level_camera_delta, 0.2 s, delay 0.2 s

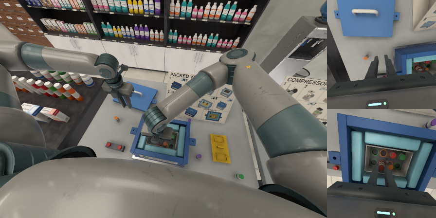R -28 593 166, 0 100 0, 98 0 -19, 20. L -208 518 349, 0 100 0, 98 0 -19, 24. Base. Camera 696, 0 85 53, 100 0 0

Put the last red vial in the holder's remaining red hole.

R500513500500500500490 L500500500 B500500500
